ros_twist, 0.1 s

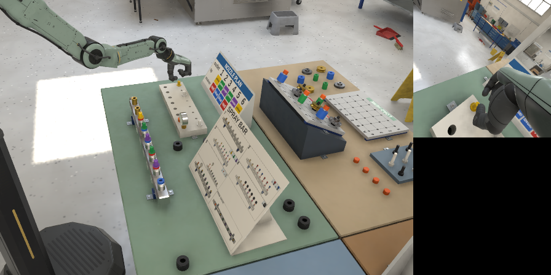R 810 3 67, 6 -1 -100, 99 -13 6, 12, tips 22 35 129, 23 78 130, 8 53 89, -13 48 79. Base. Camera -339 -1176 977, 60 52 -61, 67 -74 3

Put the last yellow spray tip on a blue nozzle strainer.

twist: {linear: {x: -0.002, y: -0.003, z: -0.021}, angular: {x: 0.00, y: 0.00, z: 0.00}}
gripper: {position: 0.012}
thumb: {thumb_x: 0.000, thumb_y: 0.000, thumb_z: 0.000}
index: {index_x: 0.000, index_y: 0.000, index_z: 0.000}
middle: {middle_x: 0.000, middle_y: 0.000, middle_z: 0.000}
ring: {ring_x: 0.000, ring_y: 0.000, ring_z: 0.000}
cmd_vel: {linear: {x: 0.000, y: 0.000}, angular: {z: 0.00}}
